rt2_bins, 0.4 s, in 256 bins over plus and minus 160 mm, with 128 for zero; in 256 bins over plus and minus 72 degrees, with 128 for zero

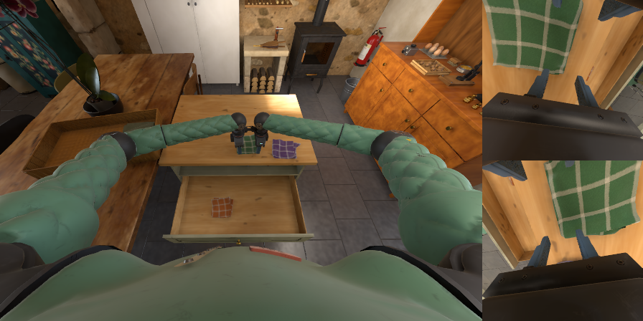R 758 -98 833, 0 4 -100, 100 5 0, 50. L 753 10 835, 0 -4 -100, -100 -5 0, 51. Base. Head 0 55. Camera 140 -1 1601, 57 0 -82, 0 -100 0

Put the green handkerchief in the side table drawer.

0 131 128 125 128 128 128 138 130 128 125 128 128 128 137 128 128 128 128 128
